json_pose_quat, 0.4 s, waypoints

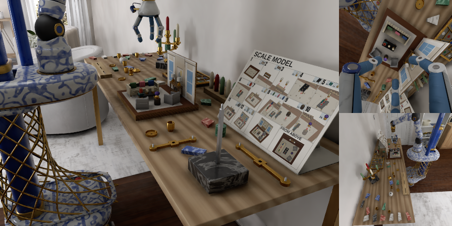R 446 -106 1050, 1 0 -100, 100 1 1, 68, tips 0 -42 146, 36 21 147, -36 21 147. Base. Camera 54 -1244 1231, 36 84 -40, 92 -39 0
{"arm": {"position": [0.446, -0.106, 1.050], "rotation": [0.004, 0.704, 0.710, 0.003], "gripper": 0.068, "thumb": [0.000, -0.042, 0.146], "index": [0.036, 0.021, 0.147], "middle": [-0.036, 0.021, 0.147]}, "base": [0.000, 0.000, 0.000]}

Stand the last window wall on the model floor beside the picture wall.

{"arm": {"position": [0.443, -0.102, 1.050], "rotation": [0.001, 0.704, 0.711, 0.001], "thumb": [0.000, -0.041, 0.146], "index": [0.037, 0.021, 0.147], "middle": [-0.037, 0.021, 0.147]}}
